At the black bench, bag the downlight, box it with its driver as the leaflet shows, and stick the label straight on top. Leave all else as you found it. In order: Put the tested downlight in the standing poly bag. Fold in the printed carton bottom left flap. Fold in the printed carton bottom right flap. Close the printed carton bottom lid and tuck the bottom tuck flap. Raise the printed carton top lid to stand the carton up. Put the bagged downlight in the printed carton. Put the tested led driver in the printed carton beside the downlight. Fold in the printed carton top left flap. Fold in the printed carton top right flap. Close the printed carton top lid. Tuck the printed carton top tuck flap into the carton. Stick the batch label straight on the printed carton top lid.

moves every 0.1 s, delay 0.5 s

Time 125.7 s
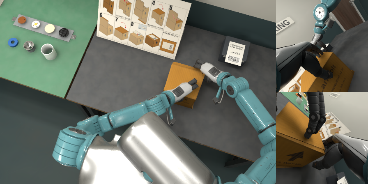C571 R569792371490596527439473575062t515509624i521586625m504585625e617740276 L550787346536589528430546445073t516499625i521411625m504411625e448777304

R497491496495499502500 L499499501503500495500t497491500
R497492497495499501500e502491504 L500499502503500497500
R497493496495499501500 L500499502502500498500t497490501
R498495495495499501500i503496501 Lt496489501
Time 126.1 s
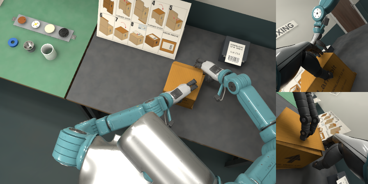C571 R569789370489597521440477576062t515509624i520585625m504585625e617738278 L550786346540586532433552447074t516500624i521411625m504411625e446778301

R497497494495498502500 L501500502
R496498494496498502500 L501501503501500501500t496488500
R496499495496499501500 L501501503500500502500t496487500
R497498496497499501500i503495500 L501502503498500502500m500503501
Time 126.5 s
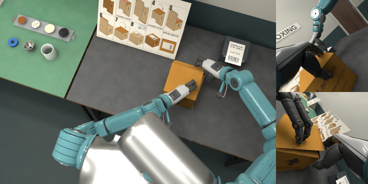C571 R568785369487598514441481578062t515509624i520586625m504585625e618735279 L549786346544583534435556448074t516499624i521411625m504410625e444779299

L502503502497501503500t497490500
Ri501499499 L502503503497501504500m500506501
L502504503496500505500m500507501
Ri501500500 L502505503496500506500t498493500e506495512
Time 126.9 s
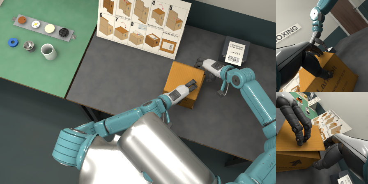C571 R568785367485598508441485579061t515509624i522584626m504585625e618734280 L550785346544583535435556449072t515496624i521411625m504407625e445779299

Ri501500500 L502506502495500506500m500508501
R498498500i501500500 L502506502495500506500t499494500
R498498501 L502506502496500505500m500508501
R499496504i501499500 L501505502497501504500t499495500m501508500
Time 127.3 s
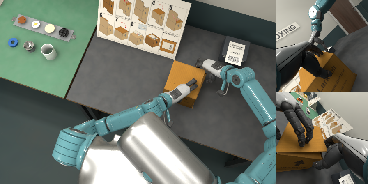C571 R568785367484599506441486579060t515509624i522583625m504585625e618734280 L550785346541585532433552447070t514494625i521411625m504407625e446778302

R500493507 L501505502497501503500t499496500m501508500
R501490507 L501505502497500503500
R502489505501499500500i499499500 L501506501497500504500m501508500
R500492496503500499500i499500500 L501506501497500504500t499497500
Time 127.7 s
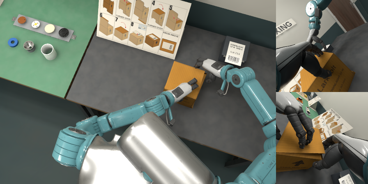C571 R568785367484599506441486579062t515509624i522586625m504585625e617734280 L550786347536589529430546445068t514493625i521411625m504409626e448777305

R496497486505500498500i499501500 L501507501496500504500
R494502480507500498500 Lt499497500
R495504481507500498500 Lt499497500m501508500
R497504489 Lt499498500
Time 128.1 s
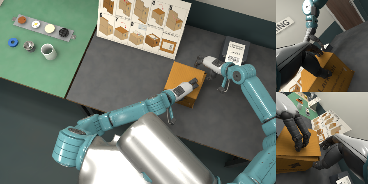C571 R568781370484598507440485579061t515509624i522584625m504585625e616733282 L551786347533590527429543444068t515494625i521411625m504410625e450776306

R499502497
R500501500 Lt500498500
hold
hold
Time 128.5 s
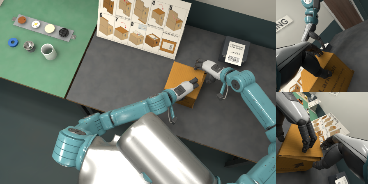C571 R566781363487598516440480577061t515509624i521585625m504585625e621733275 L551785347532591526428541443069t515494625i521411625m504410625e451776307

Lt499498500m500507501
hold
Lt499499500
hold
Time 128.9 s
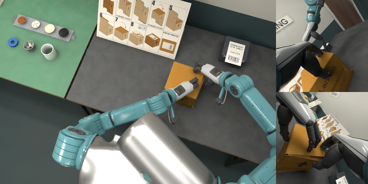C571 R566781362487598516440479577061t515509624i521585625m504585625e622734274 L551785347532591526428541443069t515495624i521411625m504411625e451776307

hold
Lm501507501
hold
hold
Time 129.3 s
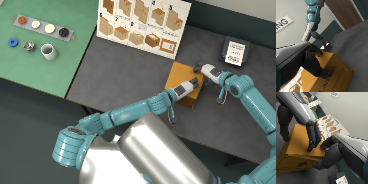C571 R566781362487598516440479577061t515509624i521585625m504585625e622734274 L551785347532591526428541443069t515495624i521411625m504411625e451776307

hold
hold
Lt500499500
hold
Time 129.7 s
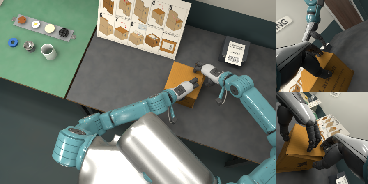C571 R566781362487598516440479577061t515509624i521585625m504585625e622734274 L551785347532591526428541443069t515495624i521411625m504411625e451776307

Lm500506501
Lt499500500
hold
hold
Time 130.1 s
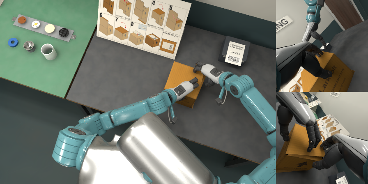C571 R566781362487598516440479577061t515509624i521585625m504585625e622734274 L551785347532591526428541443069t515495624i521411625m504411625e451776307

hold
Lm501506501
hold
hold
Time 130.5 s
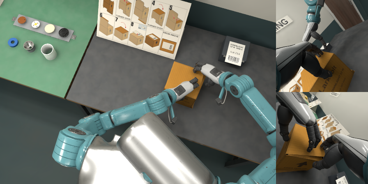C571 R566781362487598516440479577061t515509624i521585625m504585625e622734274 L551785347532591526428541443070t515496624i521411625m504411625e451776307

Lm501505501
hold
hold
hold
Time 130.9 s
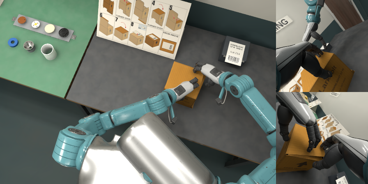C571 R566781362487598516440479577061t515509624i521585625m504585625e622734274 L551785347532591526428541443070t515496624i521411625m504411625e451776307

hold
hold
hold
Lt500500499
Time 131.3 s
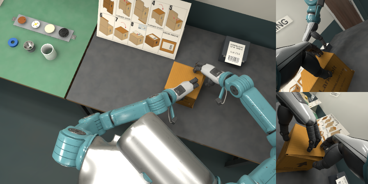C571 R566781362487598516440479577061t515509624i521585625m504585625e622734274 L551785347532591526428541443070t515496624i521411625m504411625e451776307

Lm500505500
hold
Lm500504500
Lt500500501
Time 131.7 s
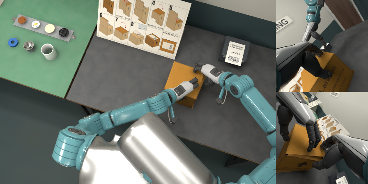C571 R566781362487598516440479577061t515509624i521585625m504585625e622734274 L551785347532591526428541443070t515496624i521411625m504411626e451776307

hold
hold
hold
Lm500505501
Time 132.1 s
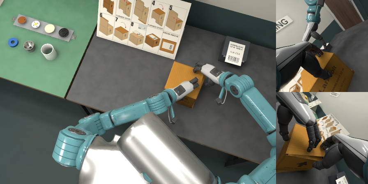C571 R566781362487598516440479577061t515509624i521585625m504585625e622734274 L551785347532591526428541443070t515496623i521411625m504411625e451776307

hold
hold
Lm500505502
hold
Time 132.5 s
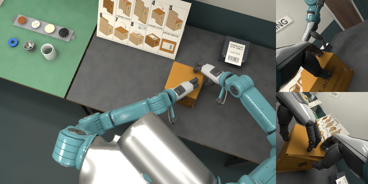C571 R566781362487598516440479577061t515509624i521585625m504585625e622734274 L551785347532591526428541443070t515496624i521411625m504411625e451776307

hold
hold
hold
hold
